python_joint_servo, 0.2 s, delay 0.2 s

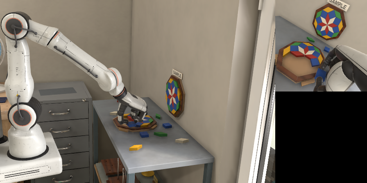R joints 17 -7 134 39 31 -59, 527 -28 44, 1 21 -98, 100 0 0, 15, tips 24 41 155, 24 91 157, 9 64 89, -15 61 79, -31 60 72. Torso joints 413. Base. Camera -21 -1311 618, 39 87 -28, 92 -40 3
arm.servo_j([0.296, -0.125, 2.337, 0.688, 0.542, -1.025])
arm.gripper.move(0.015)
arm.move_thumb(0.024, 0.041, 0.155)
arm.move_index(0.024, 0.091, 0.157)
arm.move_middle(0.009, 0.064, 0.089)
arm.move_ring(-0.015, 0.061, 0.079)
arm.move_little(-0.031, 0.060, 0.072)
torso.move(0.413)
base.move(0.000, 0.000, 0.000)

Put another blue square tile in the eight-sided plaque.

arm.servo_j([0.029, -0.152, 2.363, 0.424, 0.340, -0.405])
arm.gripper.move(0.000)
arm.move_thumb(0.024, 0.047, 0.153)
arm.move_index(0.025, 0.085, 0.154)
arm.move_middle(0.009, 0.063, 0.089)
arm.move_ring(-0.015, 0.062, 0.079)
arm.move_little(-0.030, 0.060, 0.072)
